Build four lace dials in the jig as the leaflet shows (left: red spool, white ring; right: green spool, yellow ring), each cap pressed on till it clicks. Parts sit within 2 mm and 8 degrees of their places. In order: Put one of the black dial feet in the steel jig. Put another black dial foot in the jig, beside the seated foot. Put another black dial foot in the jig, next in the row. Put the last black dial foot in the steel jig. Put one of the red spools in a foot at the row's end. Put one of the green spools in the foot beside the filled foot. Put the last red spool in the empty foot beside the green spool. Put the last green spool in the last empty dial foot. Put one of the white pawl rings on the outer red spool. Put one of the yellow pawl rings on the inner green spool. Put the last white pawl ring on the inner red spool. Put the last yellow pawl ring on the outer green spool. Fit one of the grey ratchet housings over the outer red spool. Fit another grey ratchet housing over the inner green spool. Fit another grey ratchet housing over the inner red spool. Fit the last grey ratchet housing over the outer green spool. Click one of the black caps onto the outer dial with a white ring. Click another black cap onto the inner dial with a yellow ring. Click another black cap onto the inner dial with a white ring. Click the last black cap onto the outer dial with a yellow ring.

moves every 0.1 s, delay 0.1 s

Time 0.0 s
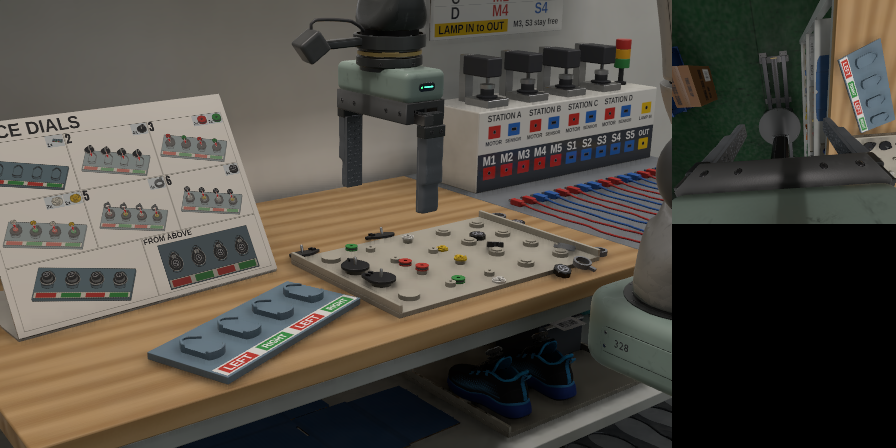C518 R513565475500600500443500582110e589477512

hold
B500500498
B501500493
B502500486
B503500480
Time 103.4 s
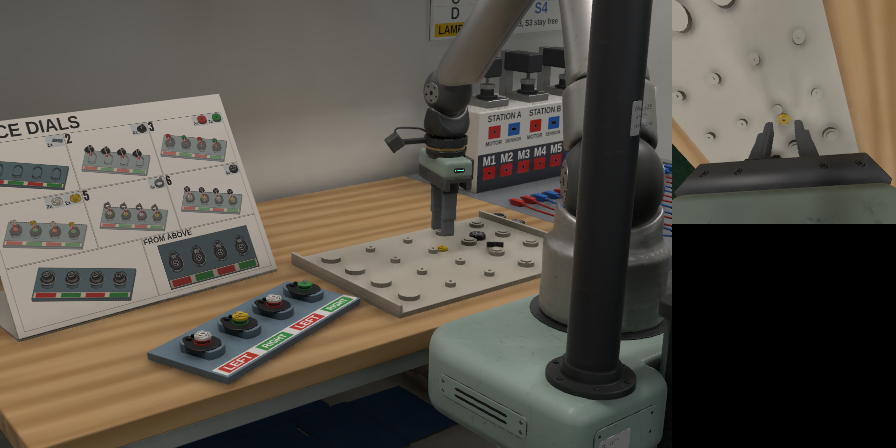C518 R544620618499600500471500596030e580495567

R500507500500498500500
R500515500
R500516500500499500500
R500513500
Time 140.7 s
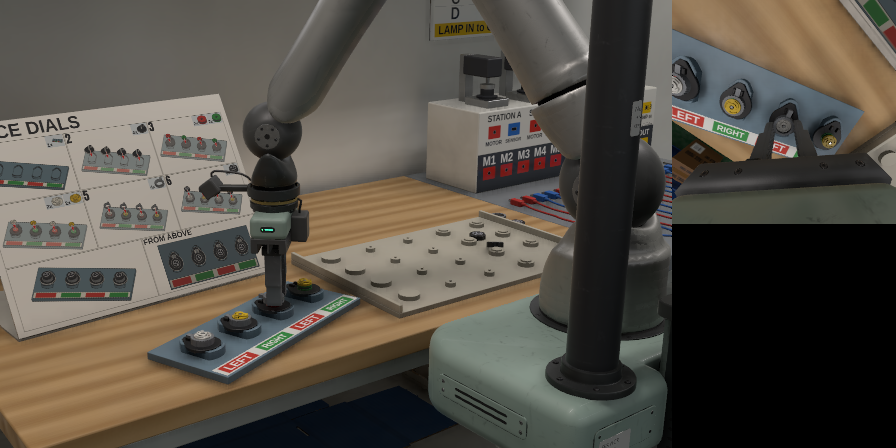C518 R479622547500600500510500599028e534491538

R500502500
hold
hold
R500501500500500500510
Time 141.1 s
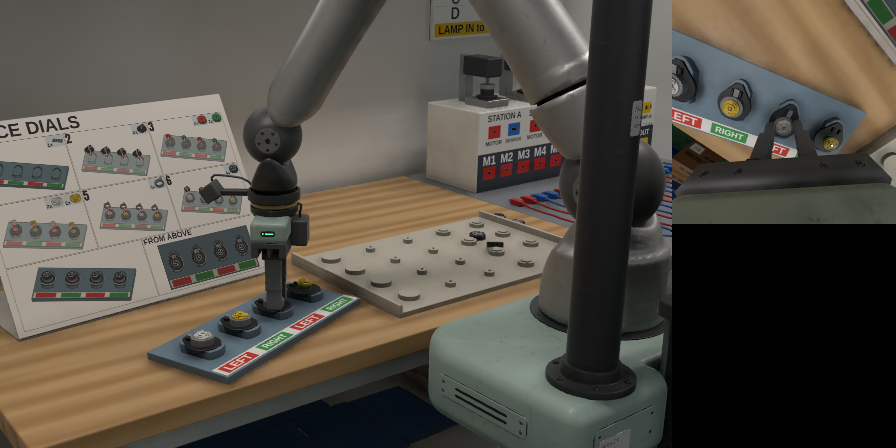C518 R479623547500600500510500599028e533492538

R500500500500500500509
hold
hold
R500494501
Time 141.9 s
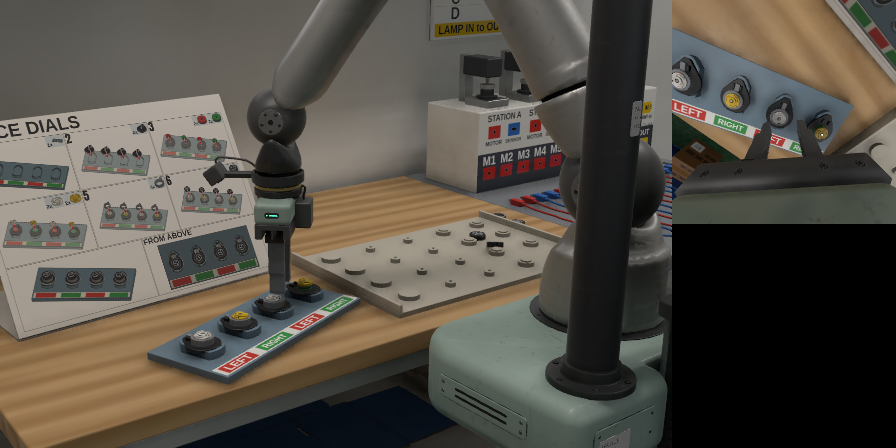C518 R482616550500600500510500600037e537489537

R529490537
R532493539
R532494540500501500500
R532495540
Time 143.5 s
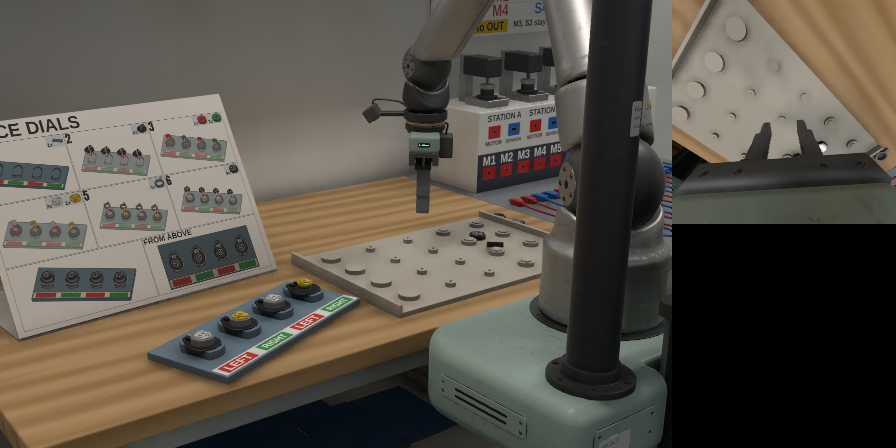C518 R539609621500600500511500599037e570491561

R532501540e514513520
R532502540
R532503540
R531504539
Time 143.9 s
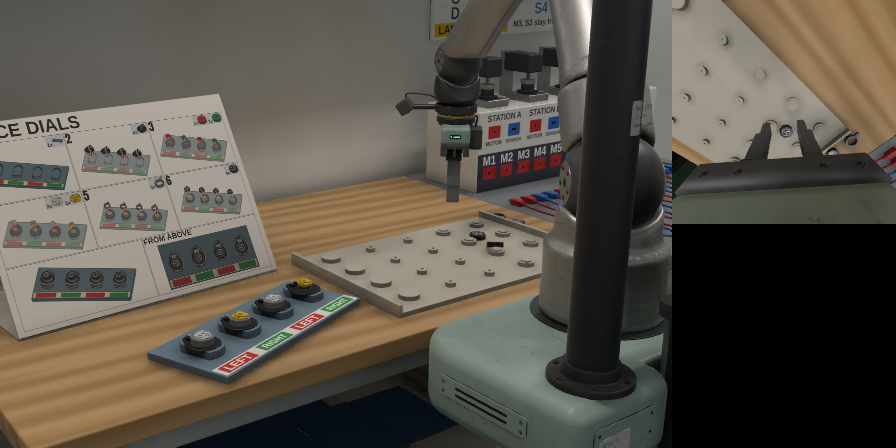C518 R554610639499600500512500599037e577498570

R531504539
R532505540
R532506540
R529508537500501499500
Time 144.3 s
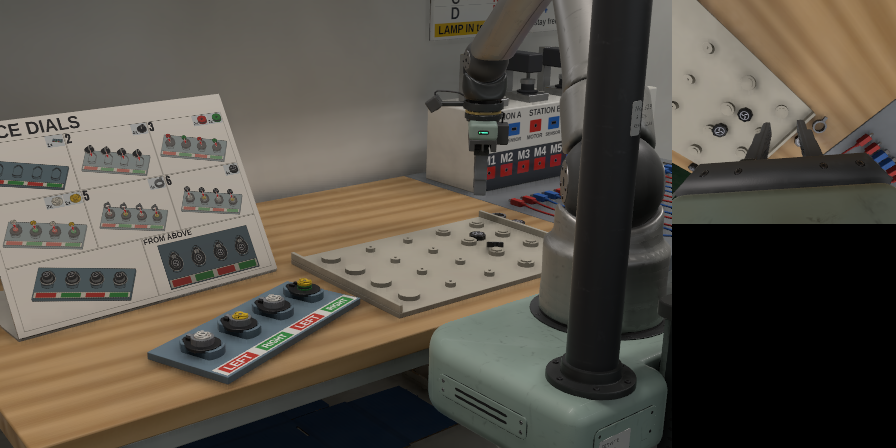C518 R566612654499600500512500599037e581505577

R525511532
R518513523
R510514512
R503513504
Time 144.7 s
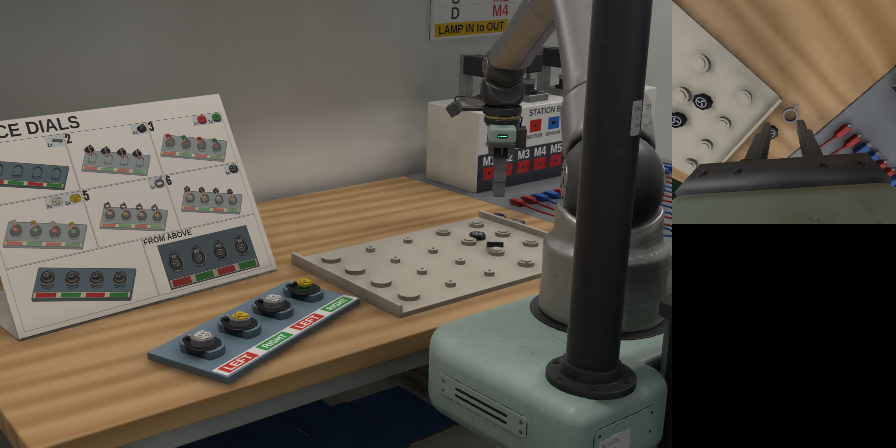C518 R576617666500600499513501599037e586516586

R500509501
R500504500
R500501500
hold
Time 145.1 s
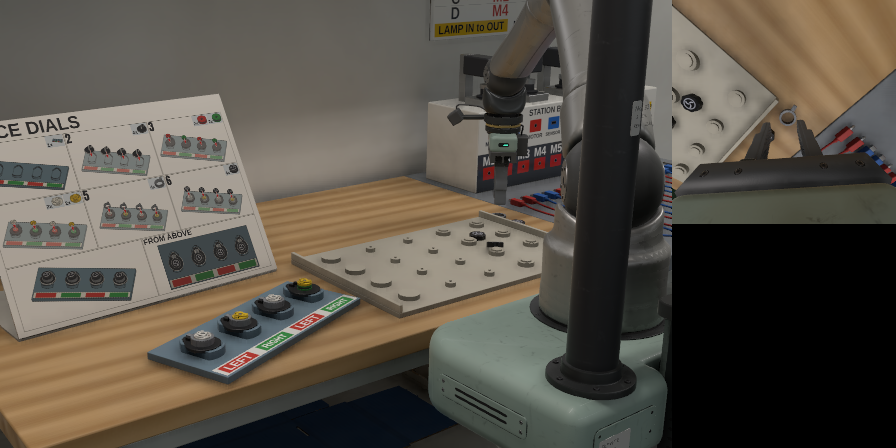C518 R576620667500600500513500599037e586519588

hold
R500503502500504500503
R500507504500507500500
R500509504500508500500
R500509502500508500500
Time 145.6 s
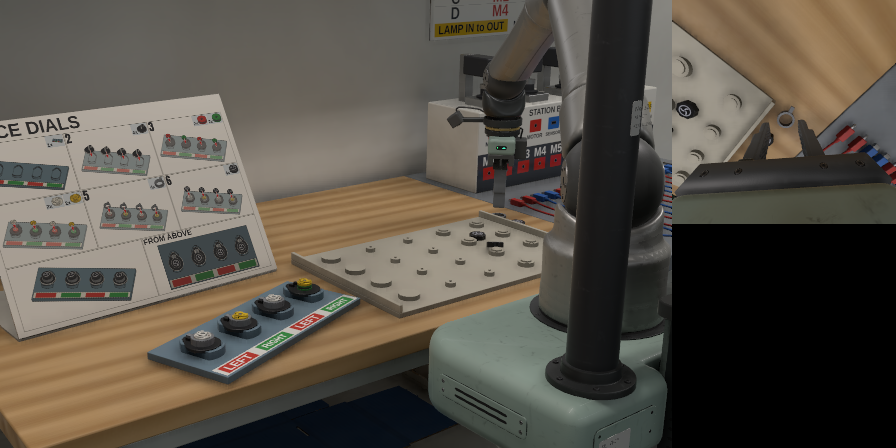C518 R576622668500600500520500598040e585520589

R500509501500511500500
R500509501500514500500
R500509500501512500500
R500509500501507500500
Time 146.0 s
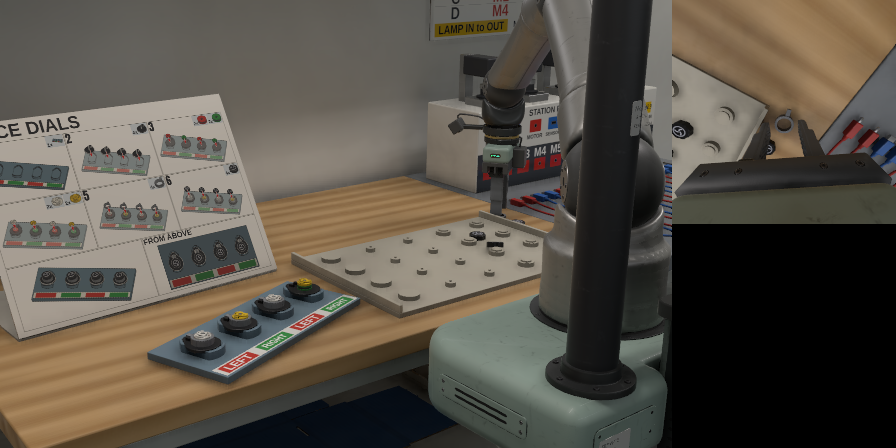C518 R576627668500600500539500592040e584522590

R500507500
R500504500
R500502500
hold
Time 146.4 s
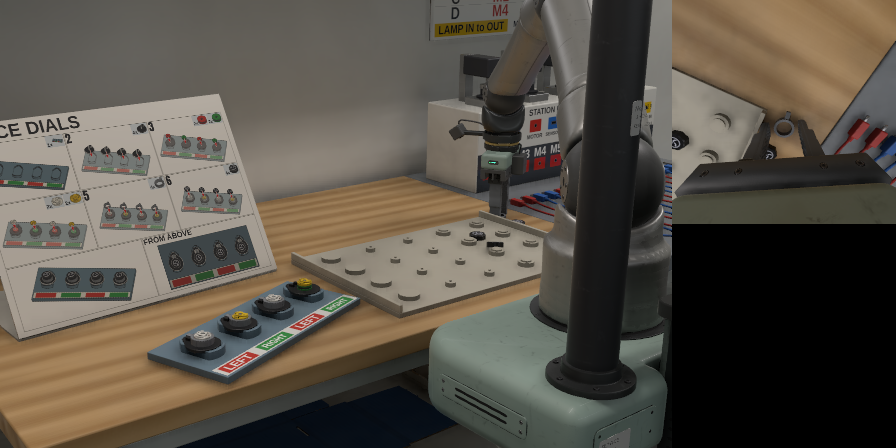C518 R576629668500600500541499591040e583523591

R500500500500500500479
hold
hold
hold
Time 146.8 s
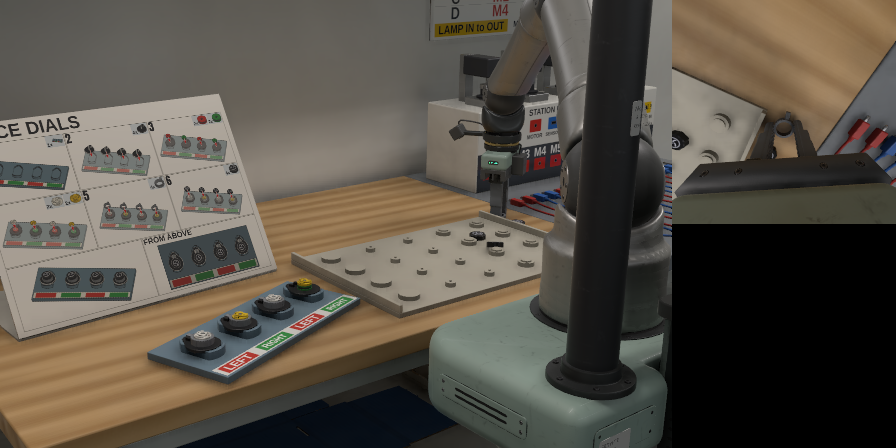C518 R576629668500600500541499591027e583523591

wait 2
R500489500
R497478497
R489475486
R480479476
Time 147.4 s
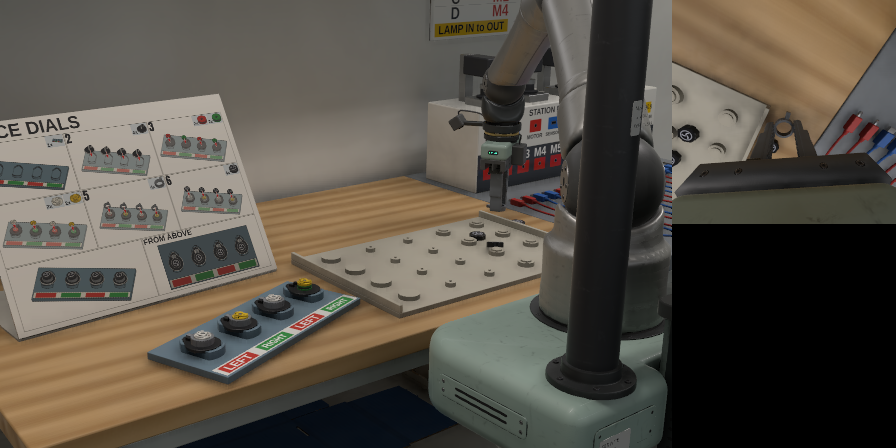C518 R574622666500600501541499591027e583517587

R472483467499499500500
R468486461499498500500
R466488459499498500500
R466490459500498500500
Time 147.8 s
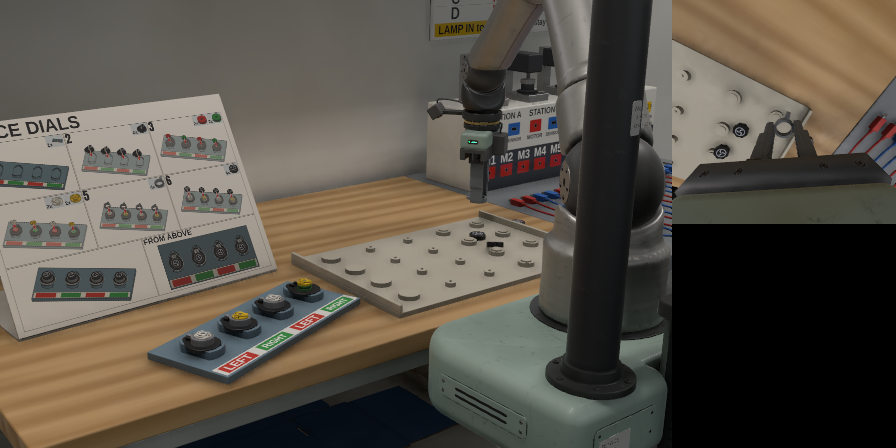C518 R561615650500600500539500592027e577504577

R466492458500498500500
R466493458499498500500
R466494459499498501500
R466495459499498501500
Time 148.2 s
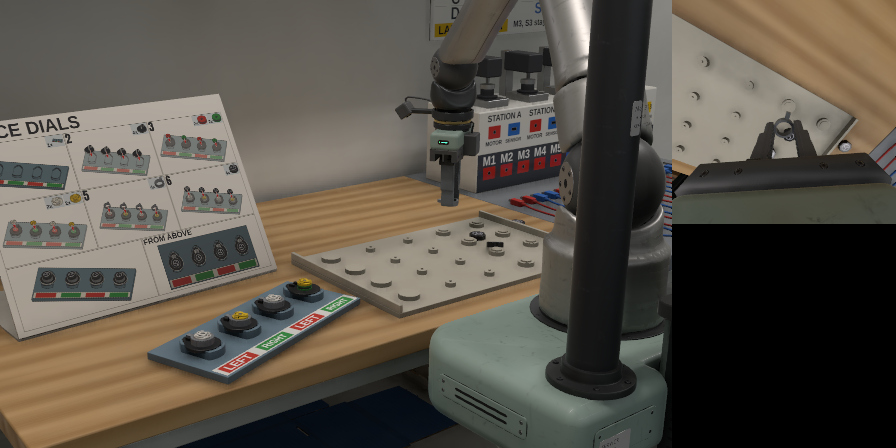C518 R546612632500600500536500593027e570495566

R466496458500498500500
R466497458500497500500
R466497458
R466497458499498500500
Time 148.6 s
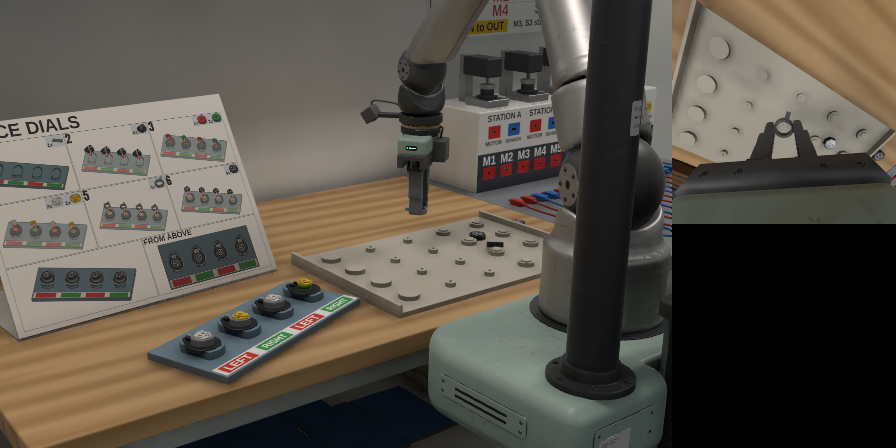C518 R530610613500600501533500594027e564489556

R465497458499498500500
R466498458500498500500
R466499458500498500500
R465500459500498500500
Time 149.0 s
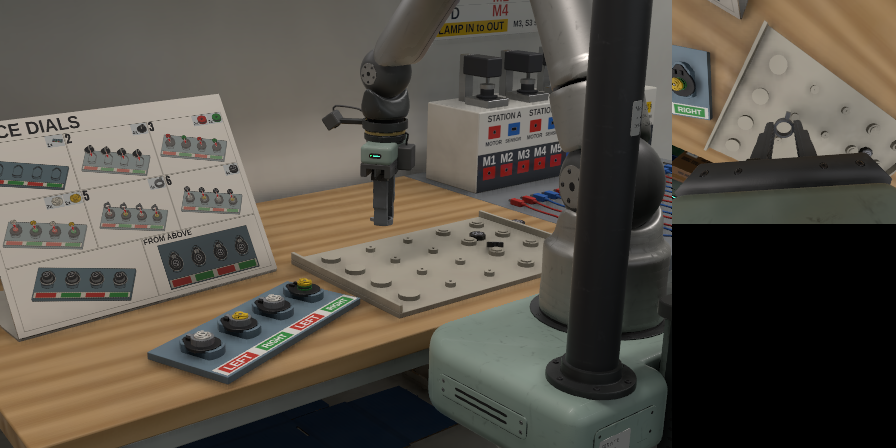C518 R517609597500600501530499595027e560486550

R465501459499497500500
R466502458
R466504458500498500500
R467505459500498500500
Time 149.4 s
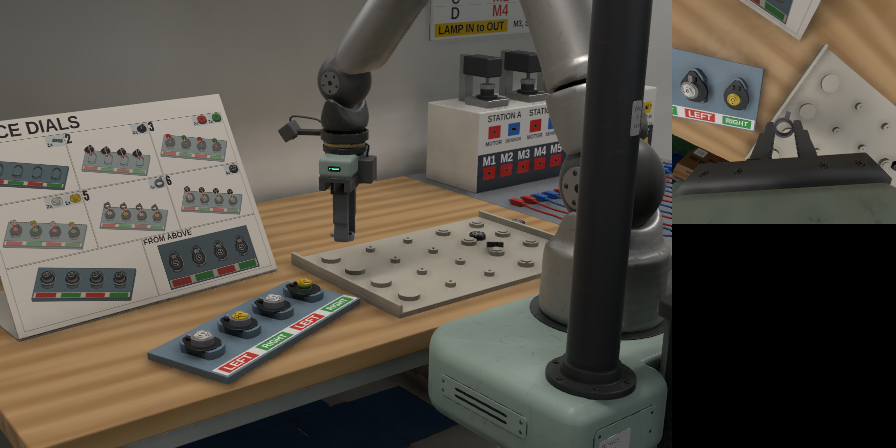C518 R501610578500600500527500596027e553485544

R471508464500498500500
R476511471500498501500
R485513483
R494514493
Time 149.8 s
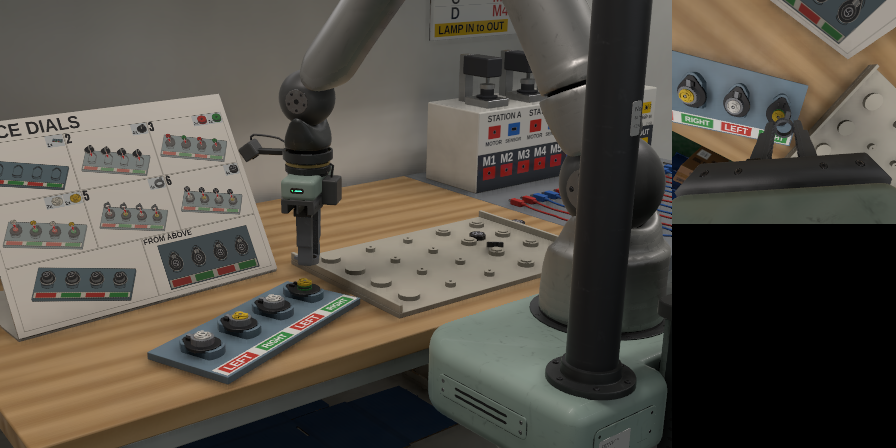C518 R489614564500600501524500597027e545487540

R498511498
R500506500
R500503500
hold
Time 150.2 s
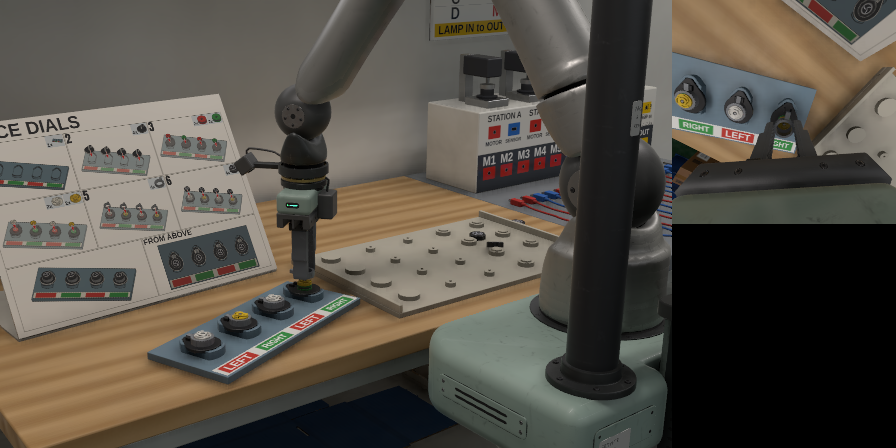C518 R489618563500600500524500597027e541489541

R500500500
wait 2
R500501500
R500503500
R500504500
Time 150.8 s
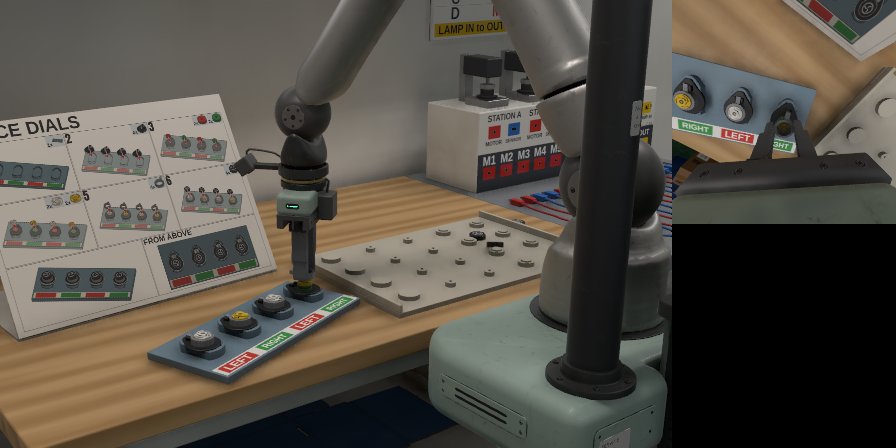C518 R489619563500600500524500597027e541489542

R500505500
R500506500
R500506500
R500505500
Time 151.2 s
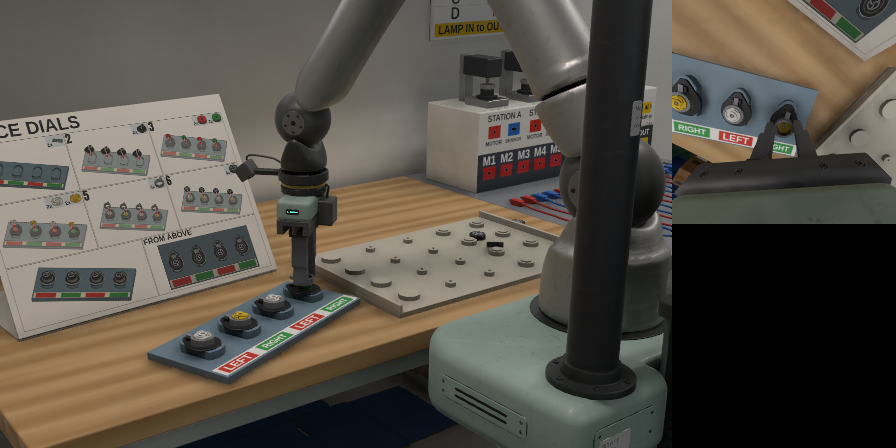C518 R489621563500600500524500597027e540490543

R500504500
R500503500
R500502500
hold
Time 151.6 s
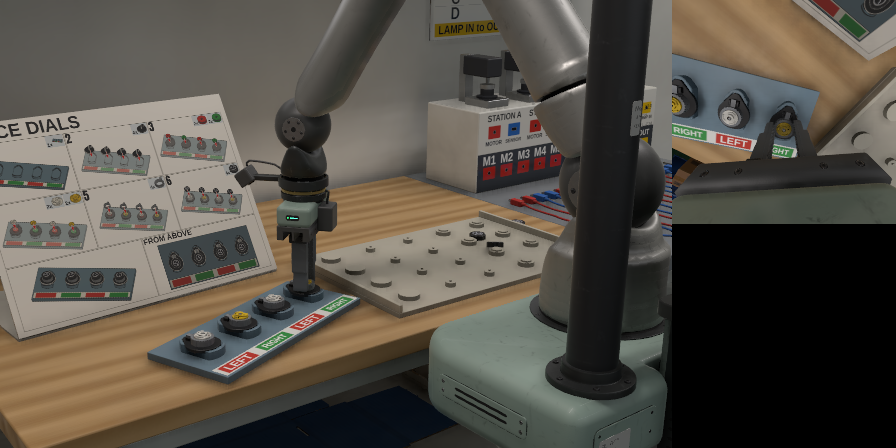C518 R489623563500600500524500597027e539491543

hold
R500500500500500500510
hold
hold
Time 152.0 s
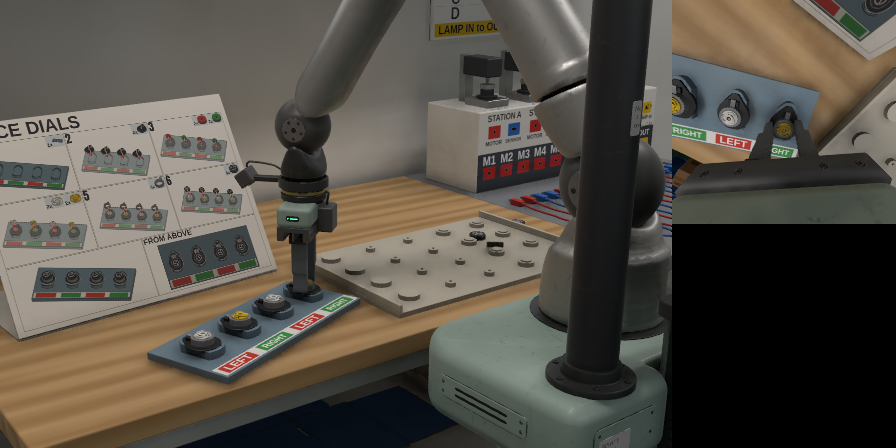C518 R489623563500600500524500597037e538491543

hold
R501494500
R501483501
R508477506499500500500
